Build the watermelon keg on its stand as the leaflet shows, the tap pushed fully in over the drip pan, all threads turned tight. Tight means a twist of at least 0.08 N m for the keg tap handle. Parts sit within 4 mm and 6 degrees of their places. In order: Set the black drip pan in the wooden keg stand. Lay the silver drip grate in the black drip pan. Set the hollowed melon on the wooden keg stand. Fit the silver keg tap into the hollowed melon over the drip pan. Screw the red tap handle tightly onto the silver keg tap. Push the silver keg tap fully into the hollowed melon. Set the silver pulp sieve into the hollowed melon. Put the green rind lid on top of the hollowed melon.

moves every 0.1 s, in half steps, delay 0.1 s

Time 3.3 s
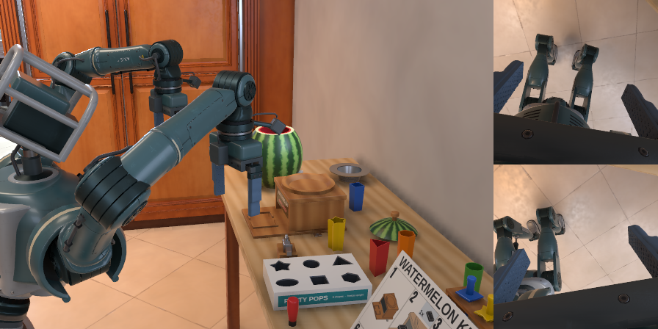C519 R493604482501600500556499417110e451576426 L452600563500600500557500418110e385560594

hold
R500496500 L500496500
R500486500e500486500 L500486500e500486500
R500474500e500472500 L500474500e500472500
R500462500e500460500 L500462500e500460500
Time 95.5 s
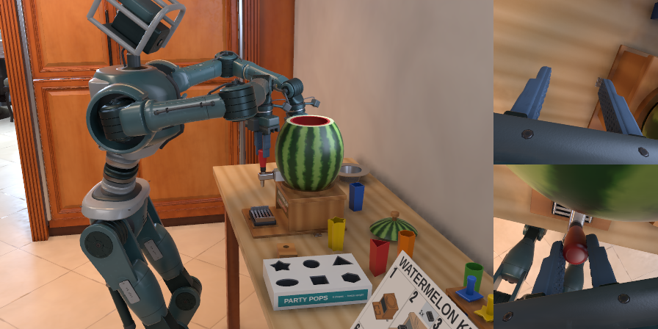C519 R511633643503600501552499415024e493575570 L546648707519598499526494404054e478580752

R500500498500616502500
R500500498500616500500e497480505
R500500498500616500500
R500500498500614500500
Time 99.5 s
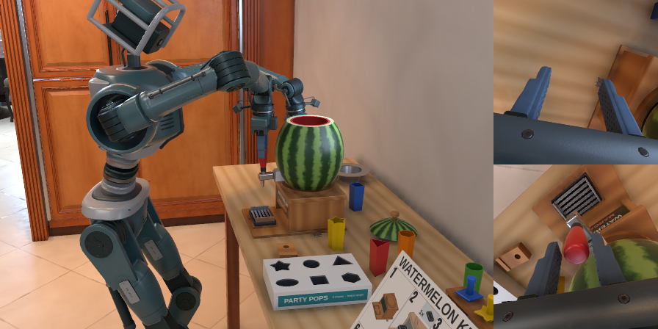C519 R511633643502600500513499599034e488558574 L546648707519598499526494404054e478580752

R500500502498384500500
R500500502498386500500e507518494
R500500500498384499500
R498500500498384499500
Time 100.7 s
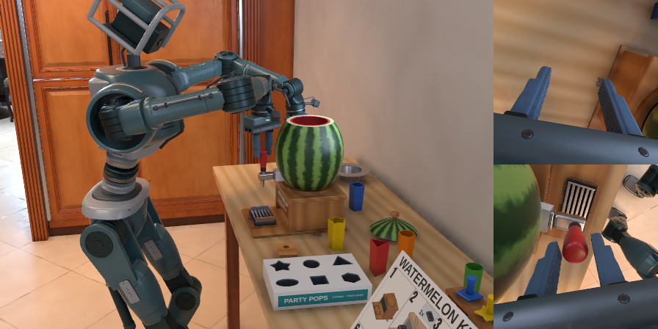C519 R511633643502600500429501430034e492571571 L546648707519598499526494404054e478579752

R500500500500386500500
R500500500498384499500
R500500500498384499500
R498500500498384500500
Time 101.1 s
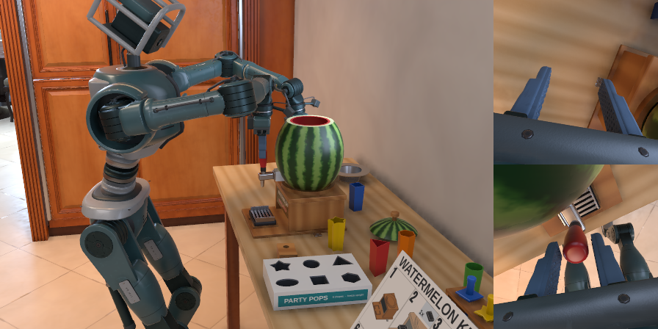C519 R511633643502600500503500400034e492573570 L546648707519598499526494404054e478580752

R500500502498384500500
R500500502498384499500
R500500500498392499500
R500500500498428500500
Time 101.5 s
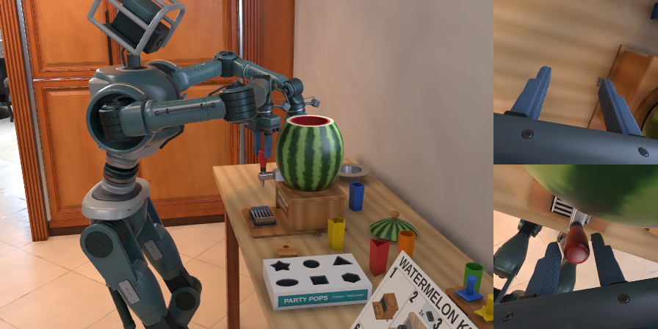C519 R511633643502600500575498434034e493576570 L546648707519598499526494404054e478580752

R500500500500472500500
hold
R500500500500500500495
hold
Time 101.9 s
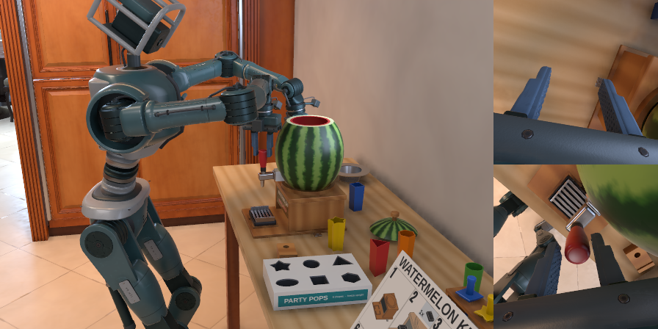C519 R510633643502600501592498462034e493577570 L546648707519598499526494404054e478580752

hold
hold
hold
hold
R500500500500502500495
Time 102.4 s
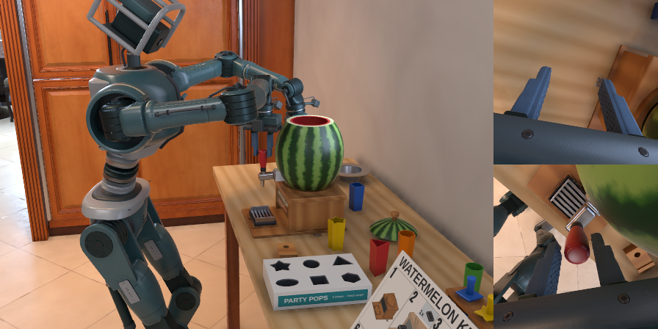C519 R511633643502600500592498461032e493577570 L546648707519598499526494404054e478580752

R500500500500500500495
R500500500500500500495
hold
R500500500500508500495
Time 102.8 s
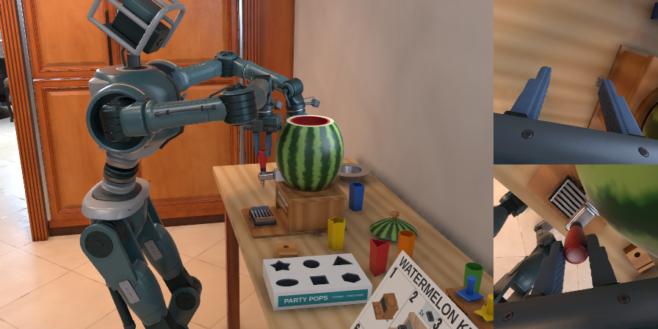C519 R511633643502600500592498461025e493577570 L546648707519598499526494404054e478580752

R500500500500546500500e498488500
R500500498502588500500
R500500498502610500500
R500500498502616501500
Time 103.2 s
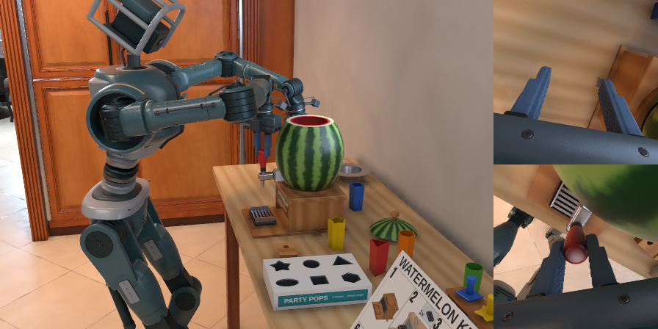C519 R511633643502600501576498435024e493576570 L546648707519598499526494404054e478579752

R500500498500614502500
R500500498500616502500
R500500500500616500500e497482505
R500500498500616500500
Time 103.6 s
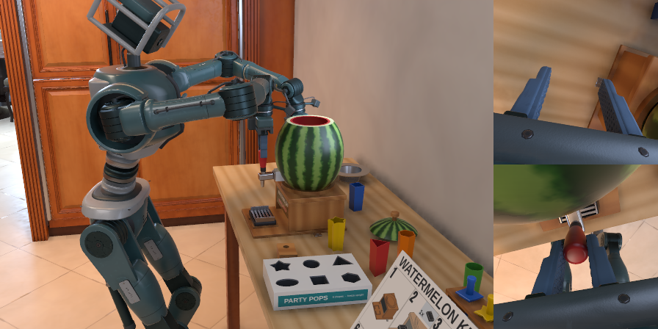C519 R511633643502600501504501400024e492574570 L546648707519598499526494404054e478579752

R500500498500616500500
R500500498500616502500
R500500498500616502500
R500500498500616502500e496478507
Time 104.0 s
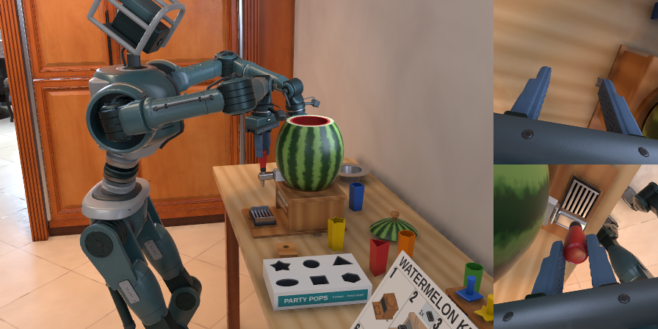C519 R511633643502600501429502429024e492571571 L546648707519598499526494404054e478579752

R498500499500616502500
R498500499500616502500
R498500499500614502500
R498500499500616502500
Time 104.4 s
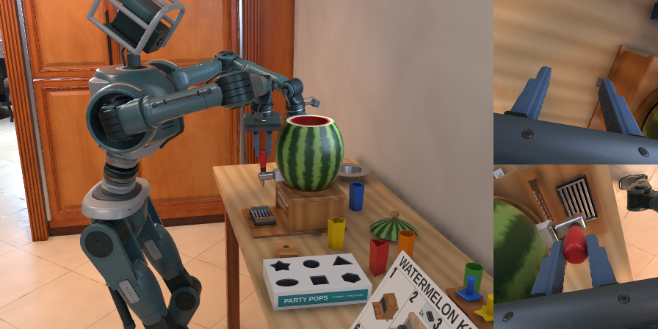C519 R511633643502600501400502504024e491567571 L546648707519598499526494404054e478579752

R500500500500616502500
R500500500500616502500e492476508
R500500498500616502500
R500500498500616500500
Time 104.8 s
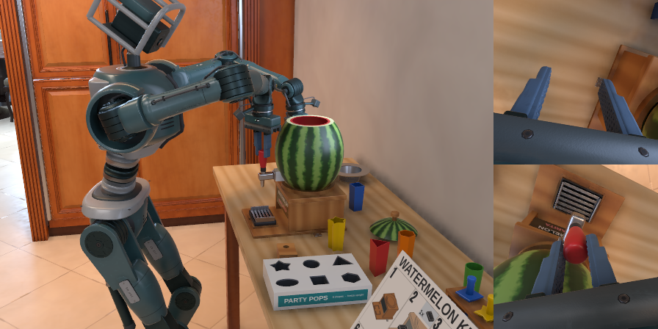C519 R511633643502600500435501576024e490563572 L546648707519598499526494404054e478579752

R500500498500616500500
R500500498500616500500
R500500498500616500500
R500500498500616500500
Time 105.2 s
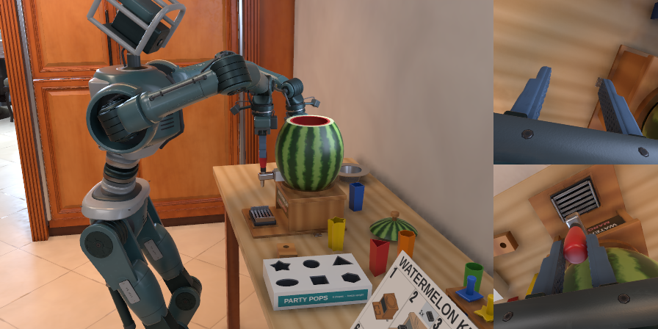C519 R511633644502600501512499599024e488559574 L546648707519598499526494404054e478580752

R500500498500616500500e485468516
R501500496500614502500
R501500496500616502500
R499500496500608502500
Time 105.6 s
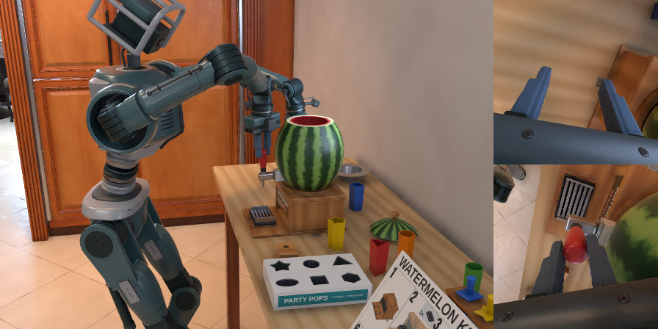C519 R511633644502600501581497558024e485553576 L546648707519598499526494404054e478580752

R500500498498570500500
R500500498498528500500
hold
hold
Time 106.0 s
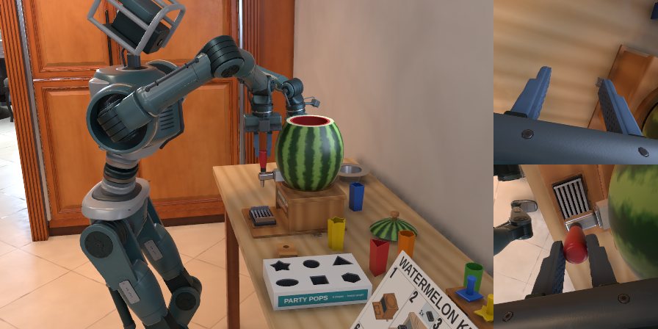C519 R511633643502600501599497510024e483549579 L546648707519598499526494404054e478580752

R500500498498500500510
hold
hold
hold
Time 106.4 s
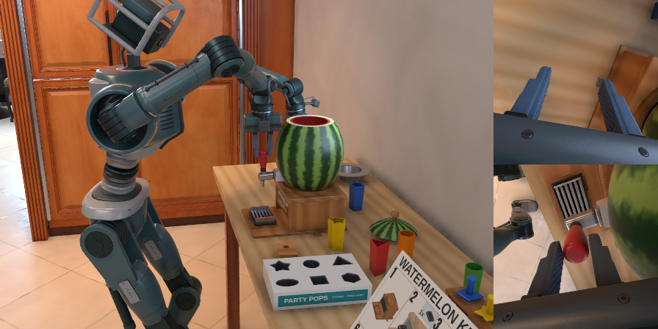C519 R511633643502600500600498510034e483549579 L546648707519598499526494404054e478580752

R500500500500492500500
R500500500500454500500
R498500500498412500500
R499500502498390500500
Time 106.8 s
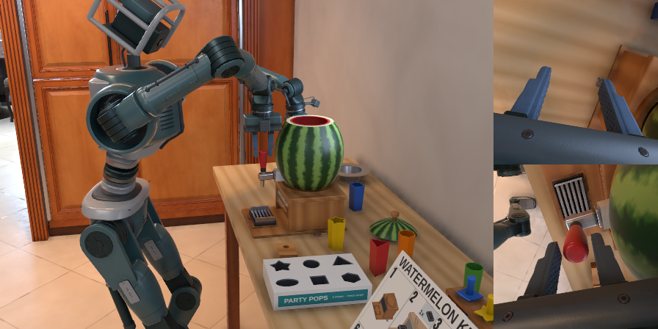C519 R511633643502600501597498522034e484550578 L546648707519598499526494404054e478580752

R500500502498386500500
R502500500500386500500
R500500500500386500500
R500500500498384499500e508520492
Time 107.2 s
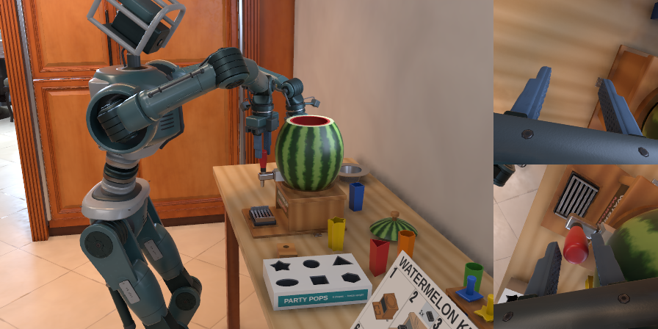C519 R511633643502600500553499585034e487556575 L546648707519598499526494404054e478580752

R500500500498386499500
R499500502498386500500
R500502500498386500500
R500500500500386500500
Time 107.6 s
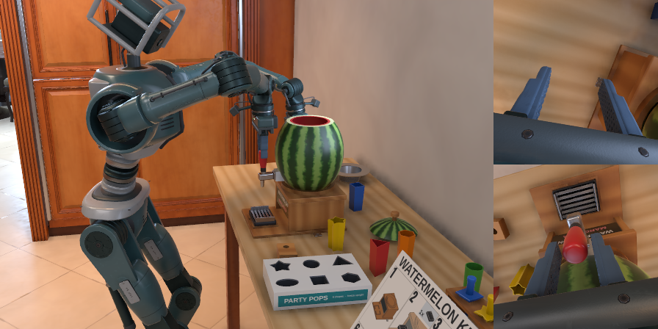C519 R510633643502600500473500596034e489561573 L546648707519598499526494404054e478580752

R500500500500386500500e505514495
R500500500498384499500
R500500500498394499500
R498500500500430500500
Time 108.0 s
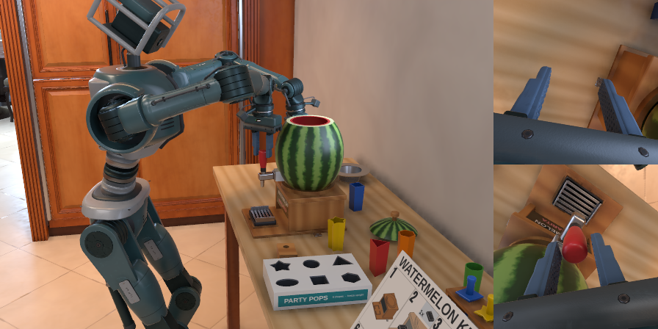C519 R511633643502600500411502547034e490565572 L546648707519598499526494404054e478579752

R500500500500472500500
hold
R500500500500500500495
R500500500
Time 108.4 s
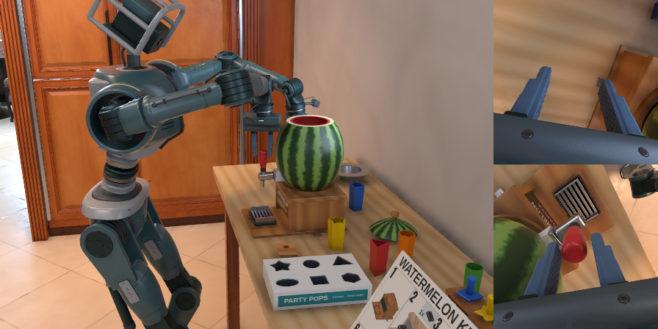C519 R510633643502600500401502517034e491567572 L546648707519598499526494404054e478579752

R500500500500502500495
hold
R500500500500500500495
hold
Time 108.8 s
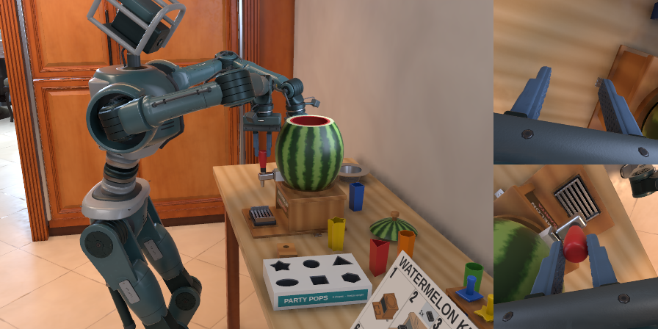C519 R511633643502600500402502517025e491567572 L546648707519598499526494404054e478579752

R500500500500502500495
R500500500500516500500
R500500500500534500500
R501500498500566500500
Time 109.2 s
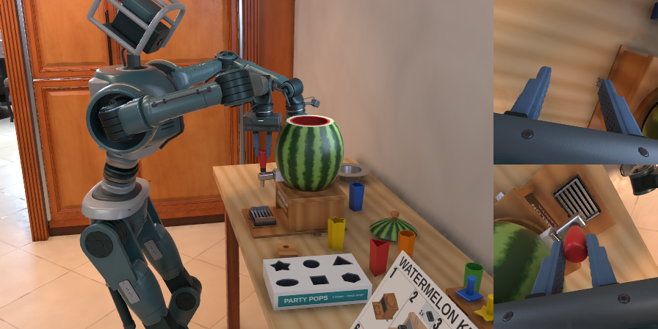C519 R511633643502600500403502524024e491566572 L546648707519598499526494404054e478579752

R501500498500592502500
R501500498500606500500
R500500498500608500500
R500500498500608500500
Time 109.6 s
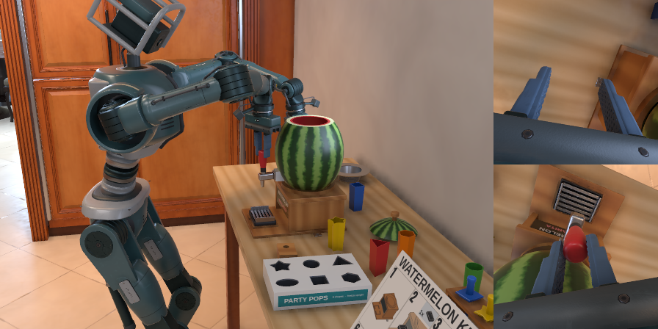C519 R511633643502600500437501578024e490564572 L546648707519598499526494404054e478579752

R500500498500610500500e490472509
R500500498500610500500
R501500498500610500500
R501500498500610500500
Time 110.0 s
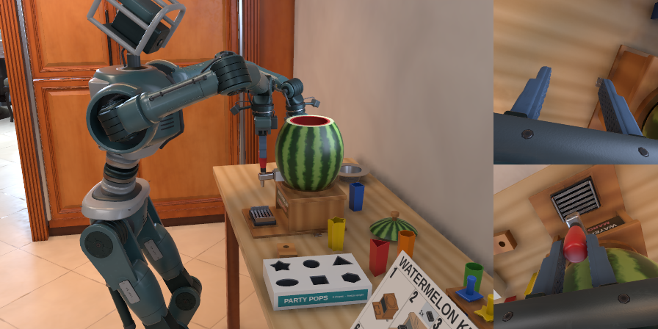C519 R511633643502600501510499599024e488559573 L546648707519598499526494404054e478580752

R501500498500608500500
R501500498500610500500
R501500498498610500500
R501500498499612502500
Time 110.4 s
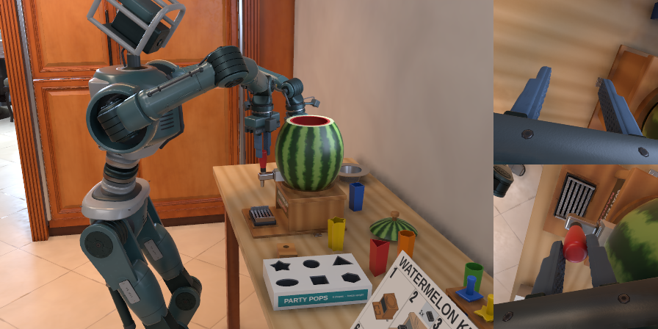C519 R511633643503600502577497564025e486555575 L546648707519598499526494404054e478580752

R500500498500604502500
R500500498500568500500
R500502500500528500500
R500502500
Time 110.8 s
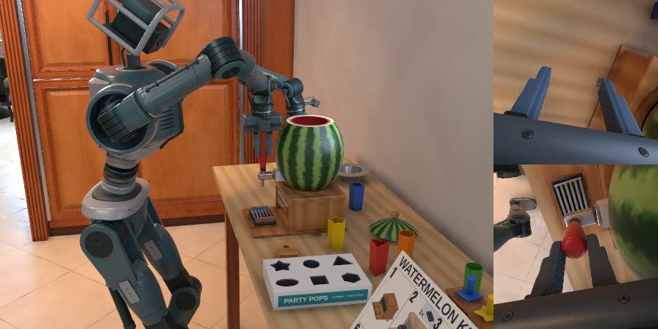C519 R511633643503600500599497512025e484550578 L546648707519598499526494404054e478580752

hold
R500502500500502500515
hold
hold
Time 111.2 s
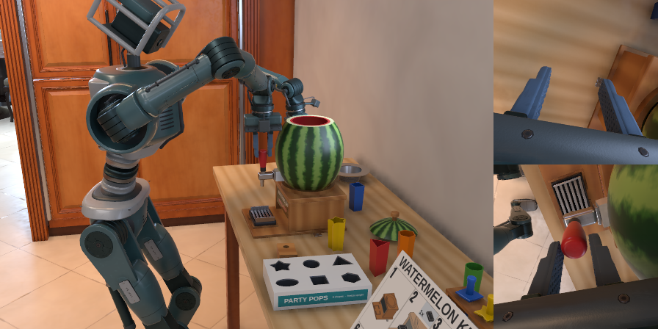C519 R511633643502600500599498510034e484550578 L546648707519598499526494404054e478580752

hold
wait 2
R500470502 L511458503497480497500
R499446502500494498500 L524414506495460495503
R486454510501470487500 L532388502492450494500
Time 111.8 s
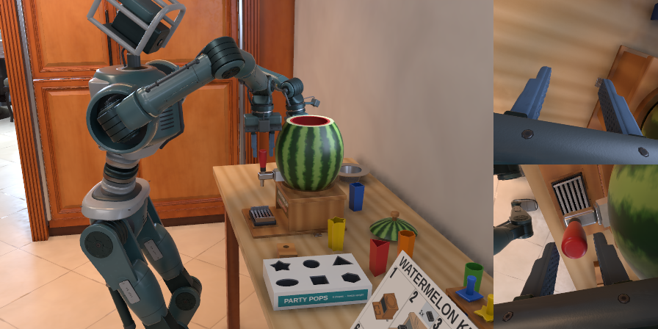C519 R511629643503600500599497511039e482548578 L548643707520598499535492406055e478577752

R471484517500442475503 L529394493490450494500e508458482
R464504519496426468500 L526400471490450492500e516454471
R463510515494424467500 L522410449490450492500e525456459
R465520507489426466500e477470516 L517420428490450492500e529458450
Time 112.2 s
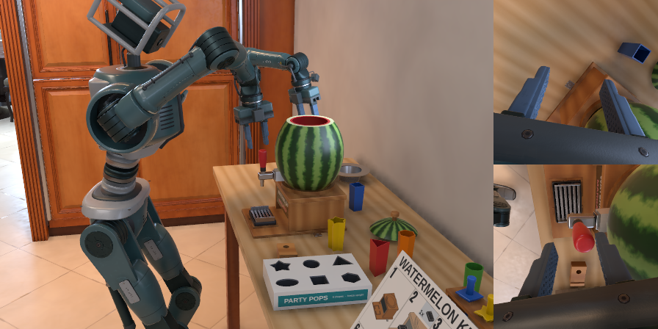C519 R506626646517599502589484543042e480543578 L553624705524597501561485423057e479570748

R471528501485428465504 L515428418490450492503
R487536497479428464500 L511436411488452493500
R505540495477430465500 L510442407488452493500
R518542489472432464500 L509448403485450491500
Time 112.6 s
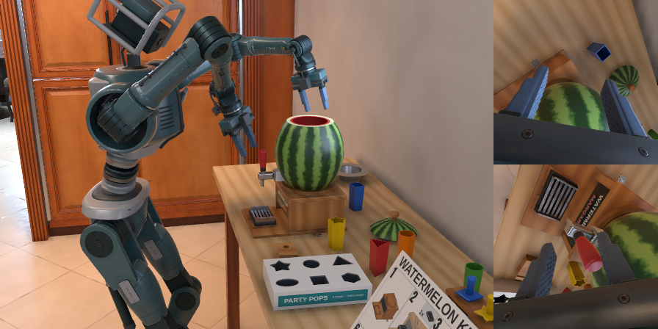C519 R500631647539592507548473583046e476538582 L557608689529596503583477450060e485562737

R520540483468436463500 L508452399485450491500
R517538477464438462500 L508460397485452491500
R513534478464442464500e513522528 L508470397485452491500e518472413
R509520485478464477500e515522513 L506502408484452492500
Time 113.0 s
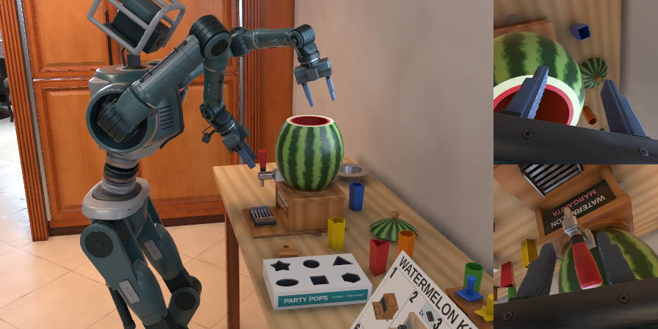C519 R504640644559580510498489599046e475538590 L559598668533594505593468485060e491556721

R505508495491486490500e509512502 L507530422485454491500
Re500502502 L505532453490470494500
hold
hold
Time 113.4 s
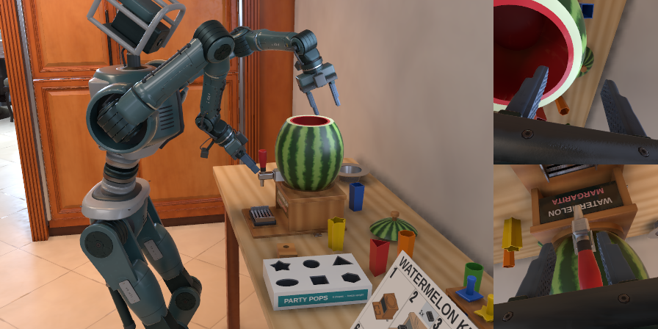C519 R505643642566574512481500598046e477541592 L560601652537593508591463515060e494555708

hold
R508510506e516520496 L509530510
R517520512500502500500e529538493 L517560518
R524524515e530542497 L521572519500500500500
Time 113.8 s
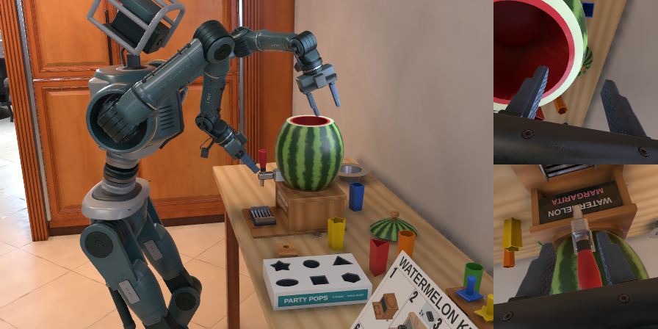C519 R506643643566574512482500598046e478542592 L561602653537592507591462516060e494555708

R524524513500502500500e526538496 L521560511
R518522508e523536492 L519552503
R516520504e520534491 L521552503
R517518504 L521552503
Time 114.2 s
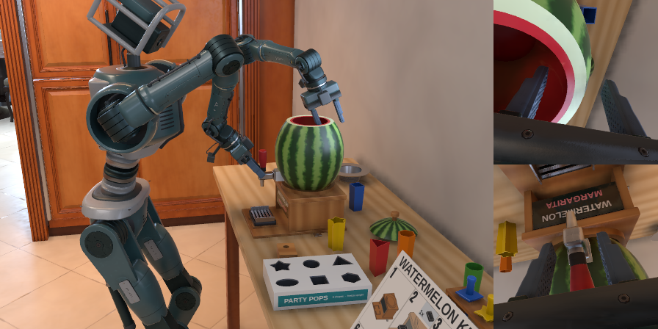C519 R510648645566575511483500599046e484551590 L565616656537592507591462516060e497561710

R517518502 L519548503
R509512502 L513530503
L504512501
hold
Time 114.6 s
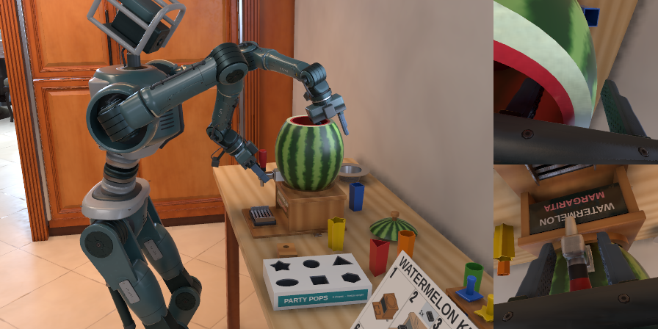C519 R513651645566575511483500599046e486555590 L569625656537593507591462516060e499566709

R500500500502500500460 L498500500500500500460
R500500500500500500460 L500500502500500500460
R500500500500500500460 L500500500500500500460
R500500500500500500463 L500498500500500500460
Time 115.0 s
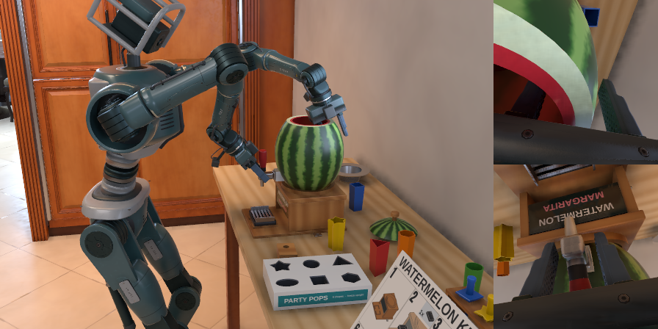C519 R513652645566575511483500599037e486555590 L569625657537592507591462516049e499567709

R500500500 L500498500500500500460
hold
hold
L496502499
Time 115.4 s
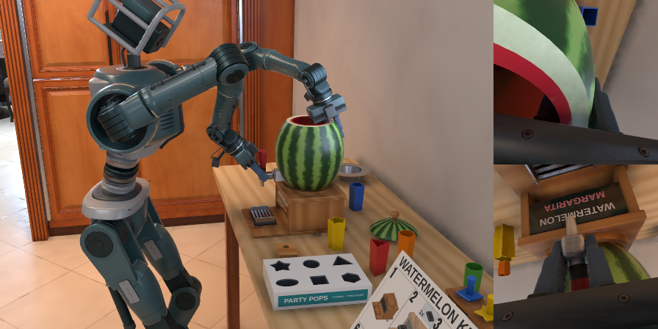C519 R513651645566574511484500599022e486555590 L569625657539592507591461516023e499566709

hold
hold
R509502502
R517502504
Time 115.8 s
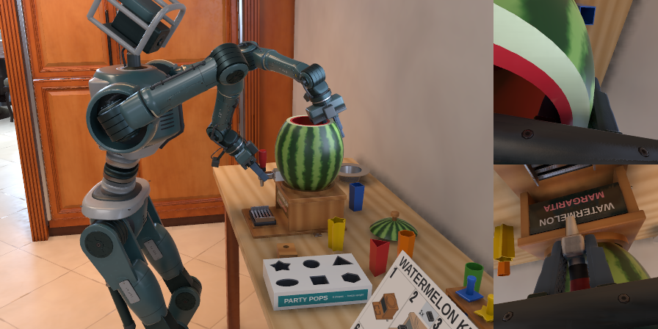C519 R513651645566574511484500599021e486555590 L569625657540591507590459516022e499566709

R526504506
R532508506e510518489
hold
R528506503
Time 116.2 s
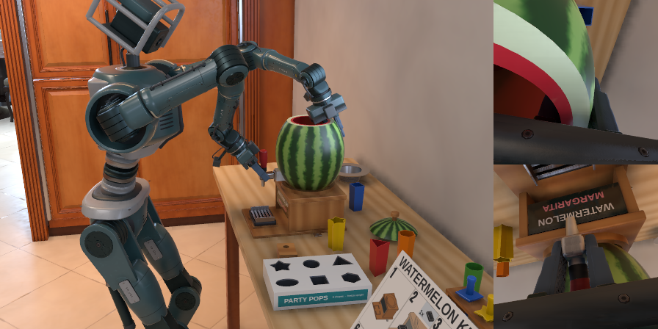C519 R514652646565575511484500599022e487556589 L570624657541591508590458516022e499566709

hold
hold
R525504502501496498500
R525502502501494498500
R525502500501494498500
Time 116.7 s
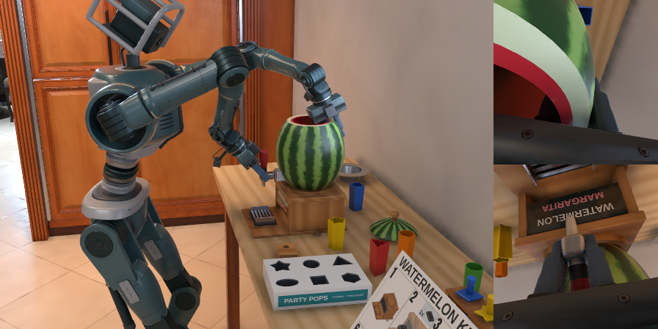C519 R515652646565575512482500598021e487557588 L570624657541591507590458516022e499566709

R525502500501494498500
hold
hold
hold
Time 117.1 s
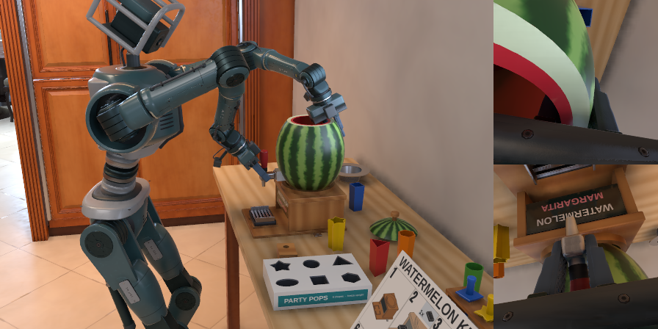C519 R515652645564576513480500598021e487556587 L570624657541591508589458517022e499566709

R517500502
R508498500501500496500
R502498500
R494496499
R489496499500500498500
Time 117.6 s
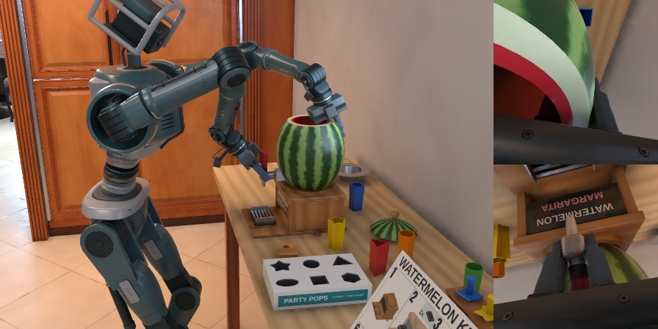C519 R515652645565575513481500598021e487557587 L570625657540591508590459516022e499566709

R485498499500500498500
R487498499
hold
hold
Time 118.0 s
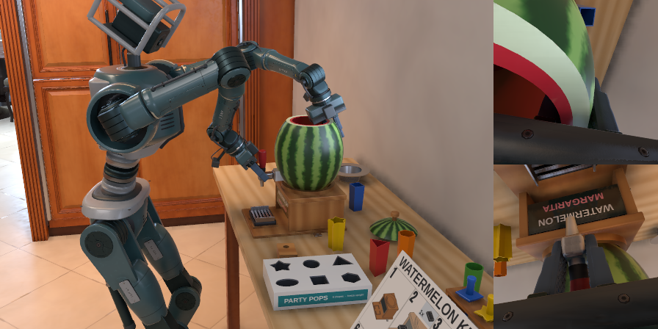C519 R513652645565575512481500598021e487557587 L569625657540591507590459516022e499566709

hold
R502498501
R513498503e498496500
R519500503e498498500
R528502505e500502500
R534504506e504506499
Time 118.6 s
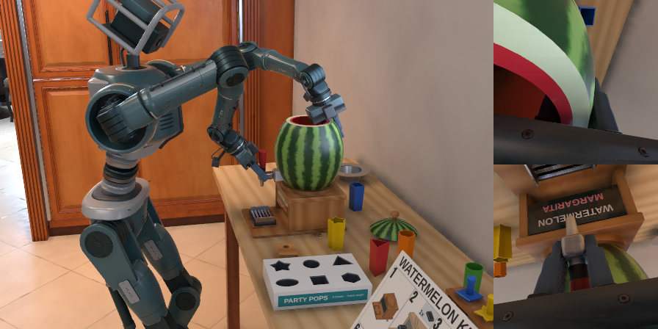C519 R513652645565575512481500598021e487556587 L569625657540591507590459516022e499566709

R539506507e504508501
R534506504
hold
hold
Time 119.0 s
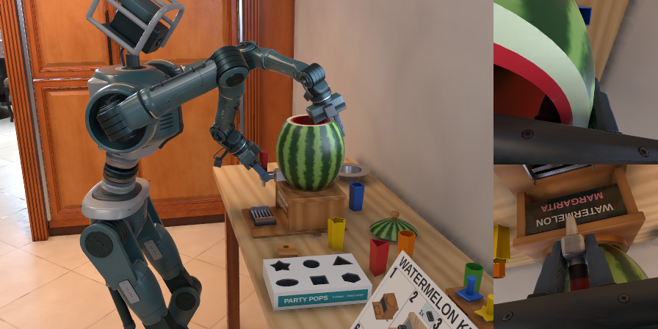C519 R515652646564576512481500598022e487557588 L570624657541591508589458515022e499566709

R521500501
R513498501
R504496499
R496496499
R489496499
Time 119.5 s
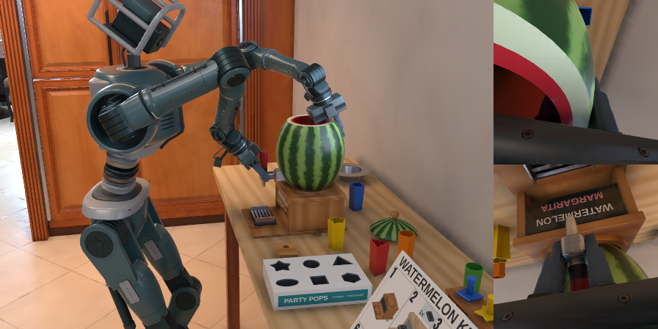C519 R515652646564576512481500598021e487557587 L570624657541591508590459516022e499566709

R487496499
hold
R492496500
hold
